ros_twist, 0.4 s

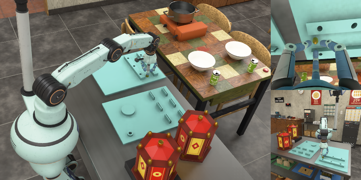R 672 221 878, 3 1 -100, 57 82 2, 28, tips 0 -22 146, 19 11 147, -19 11 146. Base. Camera -220 -1066 2186, 39 61 -69, 88 -47 8

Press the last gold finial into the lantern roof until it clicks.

twist: {linear: {x: -0.003, y: -0.004, z: -0.029}, angular: {x: 0.01, y: 0.01, z: -0.15}}
gripper: {position: 0.028}
thumb: {thumb_x: 0.000, thumb_y: 0.000, thumb_z: 0.000}
index: {index_x: 0.000, index_y: 0.000, index_z: 0.000}
middle: {middle_x: 0.000, middle_y: 0.000, middle_z: 0.000}
cmd_vel: {linear: {x: 0.000, y: 0.000}, angular: {z: 0.000}}
